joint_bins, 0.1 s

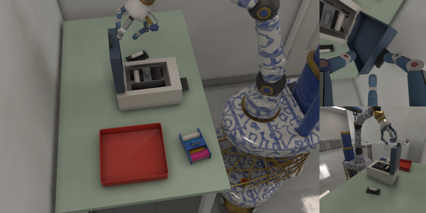R joints 39 12 18 71 6 66 -19, 576 -185 346, 53 -4 -84, 84 -6 54, 57, tips 0 -44 146, 28 16 147, -28 16 147. Torso joints 379. Base. Camera 625 703 1137, -11 -57 -82, -98 21 -2

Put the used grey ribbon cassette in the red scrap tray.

130 131 133 125 121 142 131 83 128 134 127 125 127 126 131 126 126 128 128 128 128
